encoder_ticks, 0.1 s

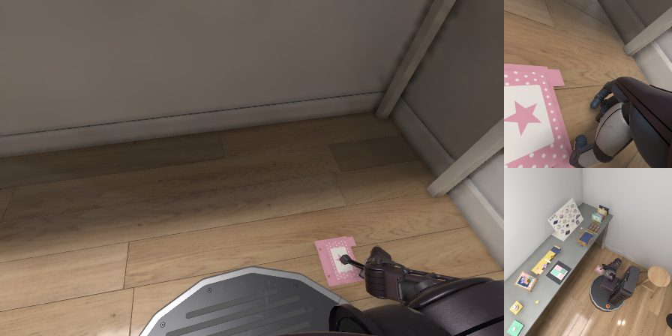R joints -15 60 -48 95 -11 -59 128, 235 -397 14, 0 0 -100, 55 -83 0, 27, tips 12 12 91, 13 66 92, 5 36 62, -8 34 55, -18 33 50. Torso joints 64. Base. Camera 121 -20 776, 57 -14 -81, -24 -97 0
1883,2727,1499,3134,1923,1382,3510,27,12,12,91,13,66,92,5,36,62,-8,34,55,-18,33,50,64,0,0,2048

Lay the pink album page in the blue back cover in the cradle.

1905,2746,1476,3109,1866,1487,3443,27,12,12,91,13,66,92,5,36,62,-8,34,56,-18,33,50,64,0,0,2048
